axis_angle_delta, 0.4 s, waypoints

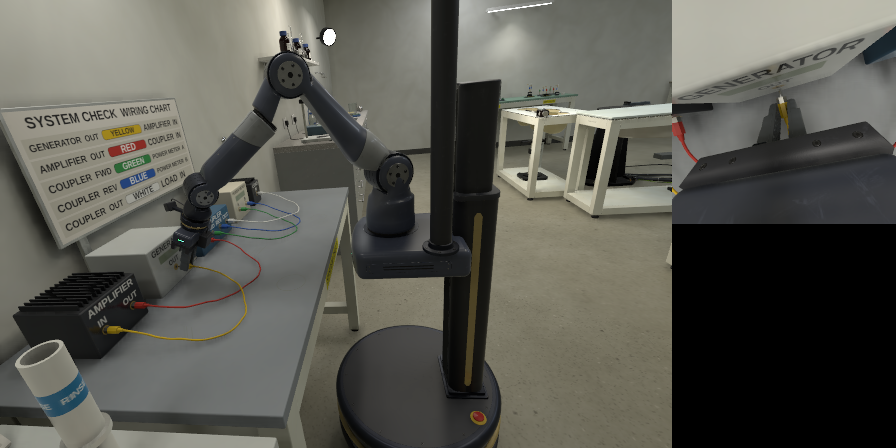R 610 205 52, 44 -1 -90, -1 -100 1, 13. Base. Camera 80 922 444, 15 -91 -38, -99 -11 -10

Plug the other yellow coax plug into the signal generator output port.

position: 1.0 -0.1 0.0; rotation: 0.17 -0.16 -0.97 0.8; gripper: 0.0
base: 0.0 0.0 0.0
